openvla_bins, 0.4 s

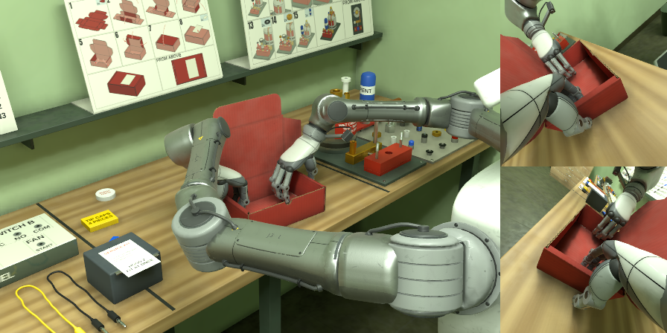R 124 69 1602, 4 89 45, -86 26 -45, 59, tips 12 13 134, 25 89 136, 6 88 135, -12 89 131. L -47 118 1497, 0 91 42, -82 24 -52, 14, tips 16 -34 133, 25 -64 134, 7 -65 133, -11 -64 130. Base. Camera 1573, -2 -90 -43

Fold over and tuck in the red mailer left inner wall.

128 128 128 128 128 128 150 128 128 128 128 128 128 128 128 128 128 128 128 130 129 131 123 126 136 57 127 135 129 128 122 129 128 122 130 128 123 129 128 128 128
